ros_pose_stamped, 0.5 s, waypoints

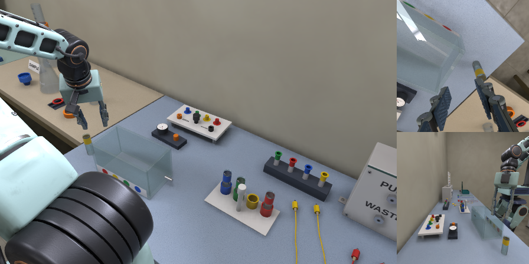R 347 479 924, 21 25 -94, -79 62 -1, 46. Base. Camera -39 -191 1443, 64 46 -62, 60 -80 2
pose: {position: {x: 0.3474, y: 0.4795, z: 0.9237}, orientation: {x: -0.431, y: 0.886, z: 0.068, w: 0.153}}
gripper: {position: 0.0464}
base: {forward: 0.0000, left: 0.0000, turn_left: 0.000}

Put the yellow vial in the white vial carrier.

pose: {position: {x: 0.3361, y: 0.5298, z: 0.8873}, orientation: {x: -0.491, y: 0.855, z: 0.083, w: 0.146}}
base: {forward: 0.0001, left: -0.0004, turn_left: 0.000}
